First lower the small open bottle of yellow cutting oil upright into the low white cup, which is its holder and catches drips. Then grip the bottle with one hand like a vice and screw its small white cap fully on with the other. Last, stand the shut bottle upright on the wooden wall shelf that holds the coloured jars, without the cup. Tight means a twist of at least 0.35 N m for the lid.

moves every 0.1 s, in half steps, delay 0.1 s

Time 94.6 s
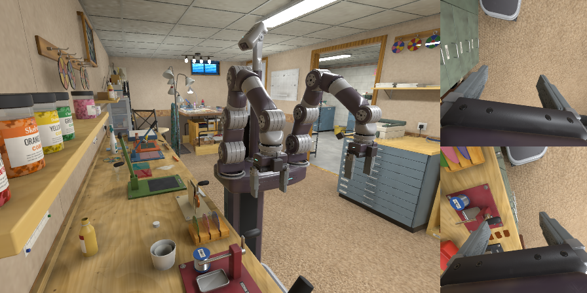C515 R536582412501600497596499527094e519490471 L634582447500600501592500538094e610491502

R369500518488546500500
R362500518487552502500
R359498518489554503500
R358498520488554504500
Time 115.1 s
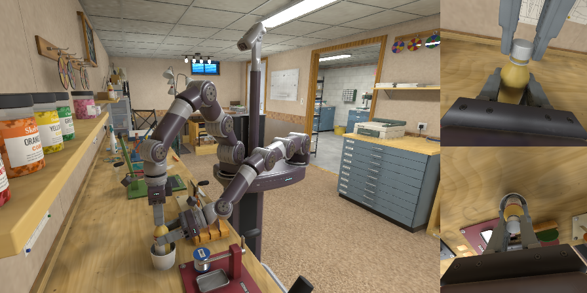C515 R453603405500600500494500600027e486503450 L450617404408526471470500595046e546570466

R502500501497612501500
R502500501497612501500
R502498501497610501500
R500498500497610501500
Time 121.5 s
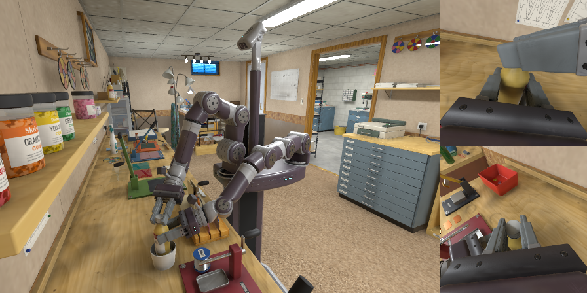C515 R453603402483550415402500520026e489513470 L450616404408526471469500595046e546568466

R503498502500500500490
R503498502500500500490
hold
hold
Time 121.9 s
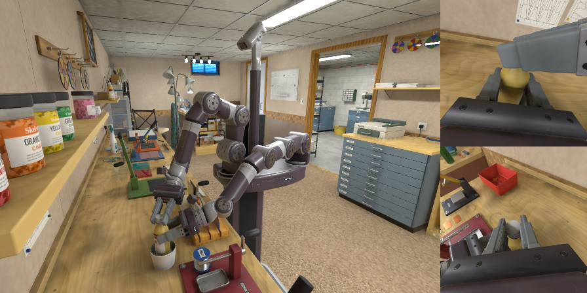C515 R453603402483550415402500520026e490513471 L450616404408526471470500595046e546568466

hold
hold
R502494501 L502492504
R502482501e497486498 L502480504e499488502
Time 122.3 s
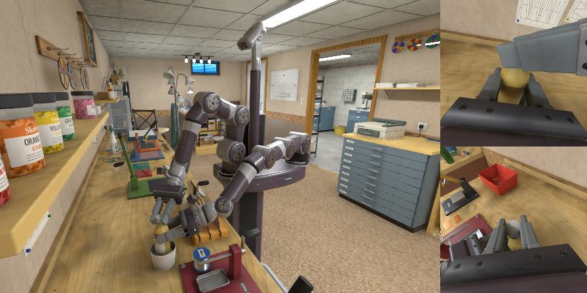C515 R453603402483550415402500520026e490513471 L450616404408526471470500595046e546568466

R502464501e497470498 L501464503e499474502
R503452502e497456498 L502450504e499458502
R503448502e498452499 L502448504e499452502
R503448502e498454499 L502446504e499452502
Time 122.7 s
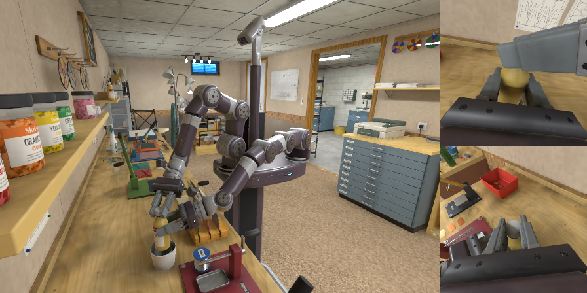C515 R453594402483550415402500520026e490504471 L450606404408526471470500595046e546559466

R503460502e493460496 L502458504e499462502
R502474501e493476496 L501472503e499478502
Re495492497
hold
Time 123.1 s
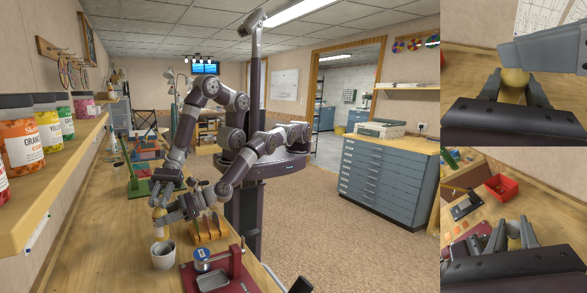C515 R452588402483550415402500520026e490498470 L450601404408526471470500595046e546553466

R504498500 L502496504
hold
hold
L501496506498500499536
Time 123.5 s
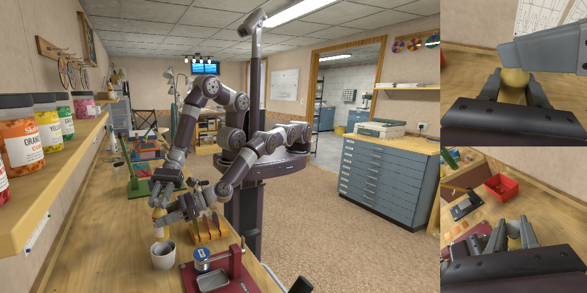C515 R453588402483550415402500520026e490498471 L450601404408526471470500595046e546553466

hold
L501498503500500500500
hold
hold
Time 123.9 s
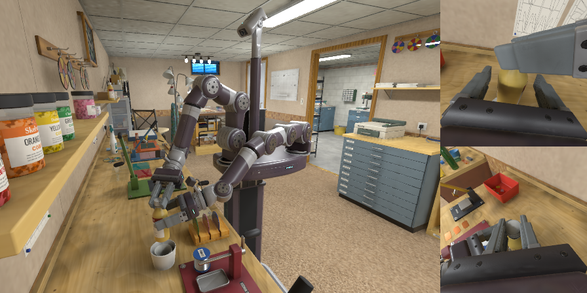C515 R453589401483550415402500520026e490498470 L450601404408526471470500595082e546553466

hold
R501490503 L511492505
R501478503e499486502 L527480510e501484498
R502462504 L548466518
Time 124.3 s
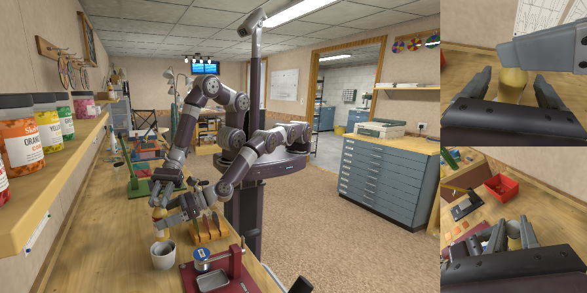C515 R453587402483550415402500520026e490496471 L452599405408526471470500595082e547550466

R503444502 L571452525500500496500
R501418503 L586444528503500492500
R496394502499504502500 L591444528504502490500
R480380502499510502500 L593446517503500488500
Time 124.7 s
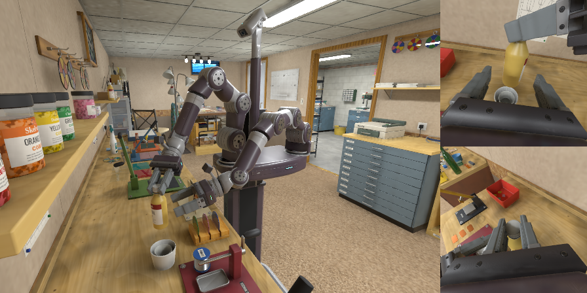C515 R452571402482550416402500521026e498487477 L469589410409530471469500595082e556528469

R461376499500516500500 L593448501505498484500
R447376498500520500500 L592452481506496483500
R449376499497520501500 L587458462507494481500
R460372501497516501500 L578464454507494481500
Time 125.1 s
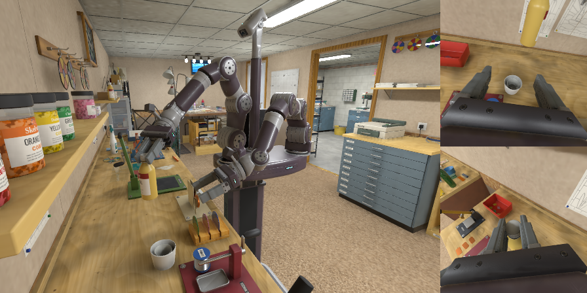C515 R442545401472551419406500533026e507479483 L488579407414541469466500594082e567512470

R470368503499512502500 L563472459507494485500
R479366503499508502500e515490509 L543480473504496490500e512462481
R485364505498506499500 L522490488
R489366507
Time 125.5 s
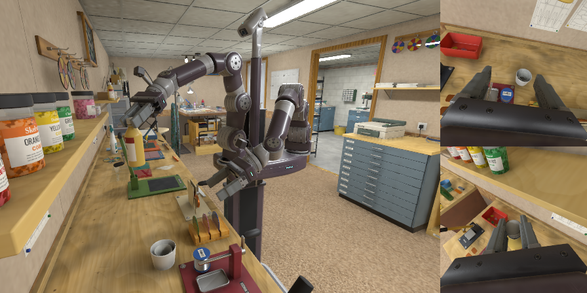C515 R437517401467550420408500539026e513475487 L497575400418548468464500593082e571505468

R490368505500504500500
R480370502499506502500
R463374496499512502500
R435398488497520501500
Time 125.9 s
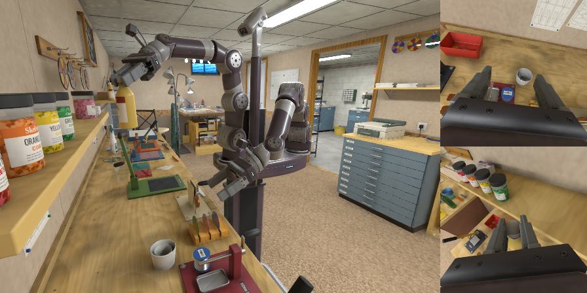C515 R432489401463551422410500543026e510473485 L497575400418548468464500593082e571505468

R403436475497528501500
R384474468497530501500
R381504464496530502500
R400524468498524503500
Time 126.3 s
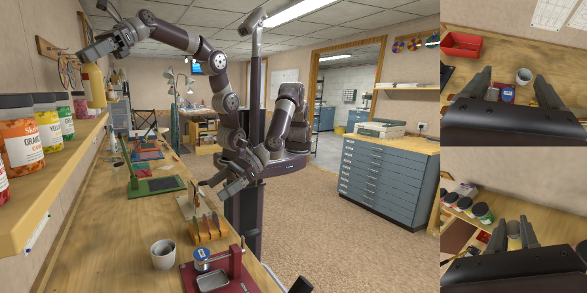C515 R409482394449551431420500560026e492477472 L497575400418548468464500593082e571505468

R434536478
R466532491497504501500
R488516500
R501504503
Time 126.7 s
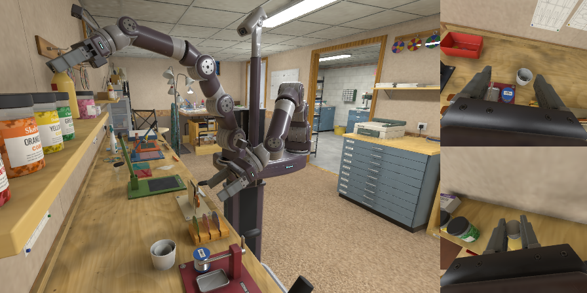C515 R399488391444550434424500565026e486480468 L497575400418548468464500593082e571505468

hold
hold
hold
hold
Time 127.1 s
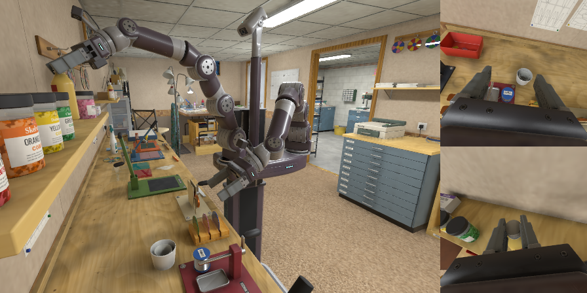C515 R399489391444550434424500564026e485481468 L497575400418548468464500593082e571505468

L501498503
hold
L501496503
hold
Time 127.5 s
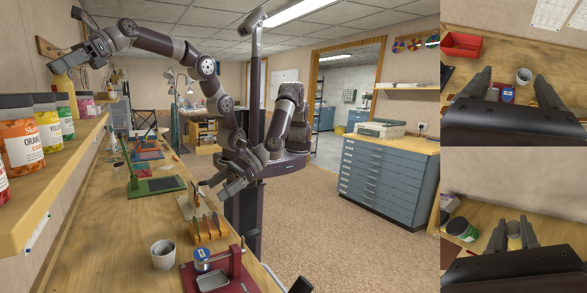C515 R399489391444550434424500564026e486481468 L497575400418548468464500593082e571505468

L501498503
hold
R502502504
R502506504
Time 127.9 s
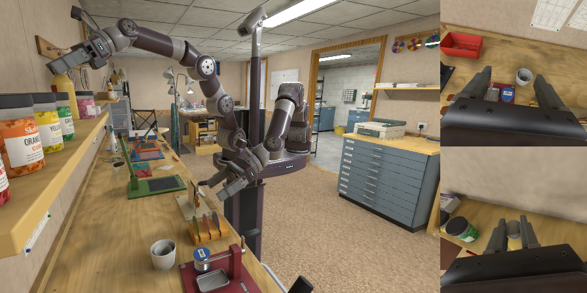C515 R399489391444550434424500564026e486481468 L497575400418548468464500593082e571505468

R502508504
R502508504
R502508504
R503508502
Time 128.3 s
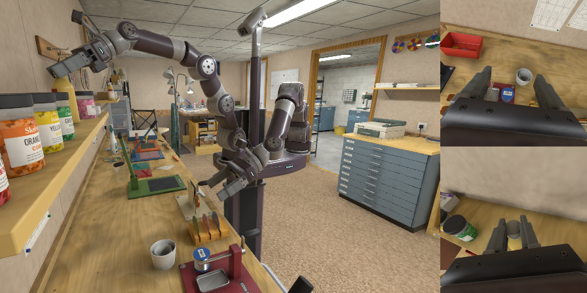C515 R399491391444550434424500564026e486480468 L497575400418548468464500593082e571505468

R503508502
R502510504
R502498504
hold
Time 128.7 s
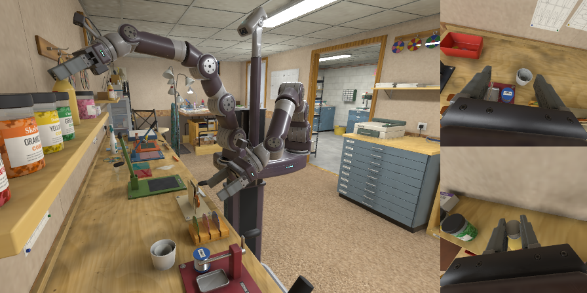C515 R399492391444549433424500564026e487480469 L497575400418548468464500593082e571505468

hold
hold
hold
hold
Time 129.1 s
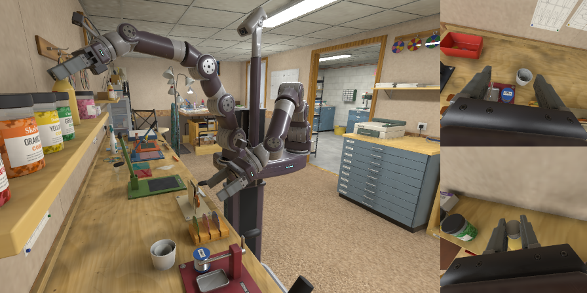C515 R399492391444550434424500564026e487480469 L497575400418548468464500593082e571505468

R501498503500500500539
hold
hold
hold
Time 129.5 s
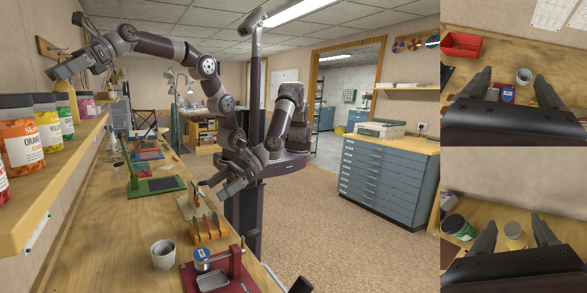C515 R399492391444550434424500564065e486480468 L497575400418548468464500593082e571505468

hold
hold
hold
R512496515
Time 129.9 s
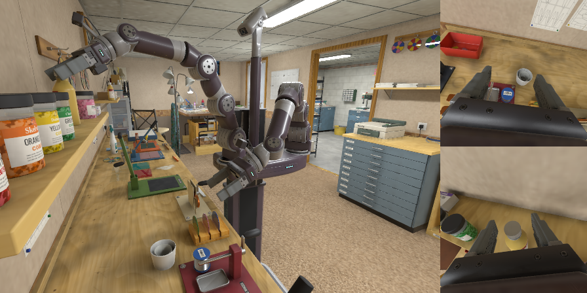C515 R399492391444550434424500564065e486480468 L497575400418548468464500593082e571505468

R526492530
R541488547
R552486560
R556486565
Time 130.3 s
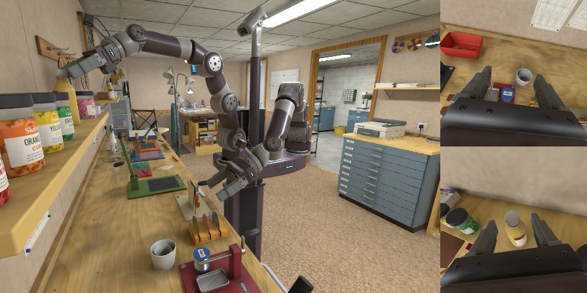C515 R406491399444549434424500565065e496476476 L497575400418548468464500593082e571505468

R554488564
R545490556
R536492544
R522496525
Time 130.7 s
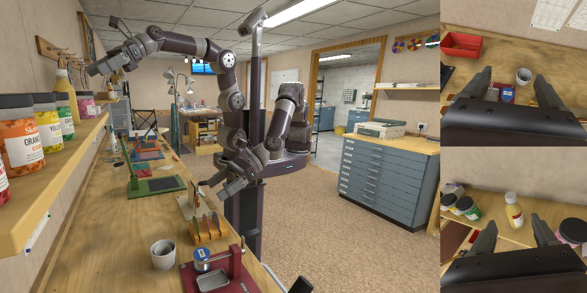C515 R416488411444549433424500565065e507473484 L497575400418548468464500593082e571505468

R510498511
hold
hold
hold
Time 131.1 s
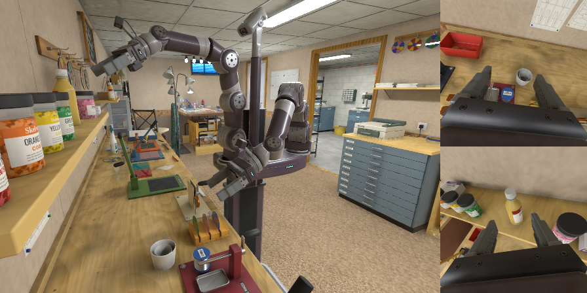C515 R417489412444550434424500565065e508473484 L496575400418548468464500593082e571505468

hold
hold
hold
R501498503
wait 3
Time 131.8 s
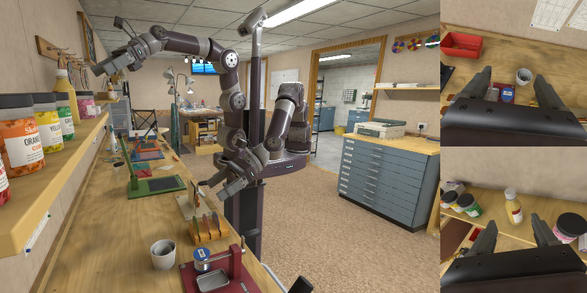C515 R417489412444550434424500565065e508473484 L497575400418548468464500593082e571505468

hold
hold
hold
hold
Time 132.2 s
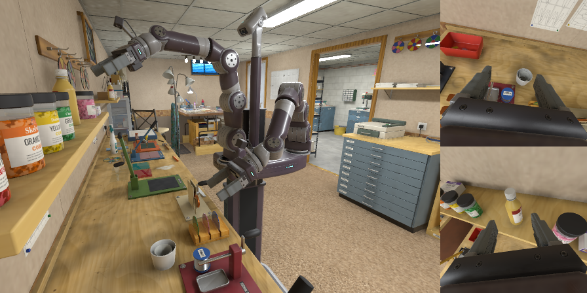C515 R417488412444550434424500565065e508473484 L497575400418548468464500593082e571505468

hold
hold
hold
hold
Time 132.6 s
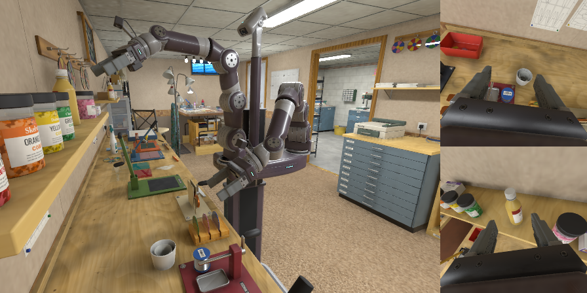C515 R417488412444550434424500565065e508473484 L497575400418548468464500593082e571505468

done
